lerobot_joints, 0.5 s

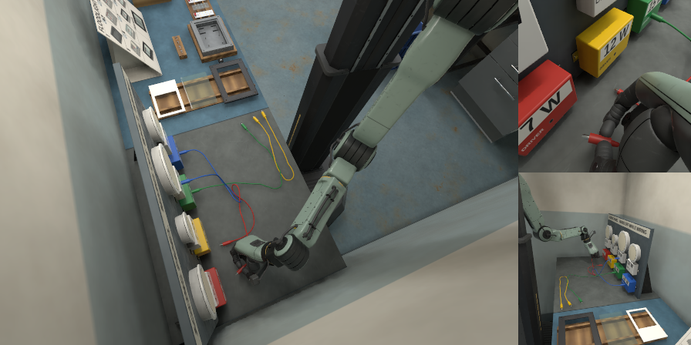R joints 49 17 76 -25 -79 121, 410 -496 48, 45 -26 -85, -86 -39 -33, 0, tips 23 42 129, 26 66 131, 8 54 75, -13 52 68. Torso joints 744. Base. Camera 431 -509 946, -35 15 -92, 24 97 7
{"j1.pos": 48.6, "j2.pos": 16.7, "j3.pos": 75.9, "j4.pos": -24.7, "j5.pos": -79.3, "j6.pos": 121.1, "grip.pos": 0, "thumb_x.pos": 22.6, "thumb_y.pos": 42.1, "thumb_z.pos": 128.8, "index_x.pos": 26.3, "index_y.pos": 65.9, "index_z.pos": 131.2, "middle_x.pos": 8.1, "middle_y.pos": 53.9, "middle_z.pos": 75.1, "ring_x.pos": -13.5, "ring_y.pos": 52.2, "ring_z.pos": 67.6, "t1.pos": 744.1, "forward.pos": 0.0, "left.pos": 0.0, "turn_left.pos": 0.0}

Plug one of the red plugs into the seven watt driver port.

{"j1.pos": 48.3, "j2.pos": 27.7, "j3.pos": 57.1, "j4.pos": -23.5, "j5.pos": -78.3, "j6.pos": 143.1, "grip.pos": 0, "thumb_x.pos": 24.7, "thumb_y.pos": 59.7, "thumb_z.pos": 119.5, "index_x.pos": 28.3, "index_y.pos": 47.9, "index_z.pos": 120.2, "middle_x.pos": 8.1, "middle_y.pos": 53.8, "middle_z.pos": 75.1, "ring_x.pos": -13.4, "ring_y.pos": 52.2, "ring_z.pos": 67.7, "t1.pos": 744.1, "forward.pos": 0.1, "left.pos": 0.0, "turn_left.pos": 0.0}
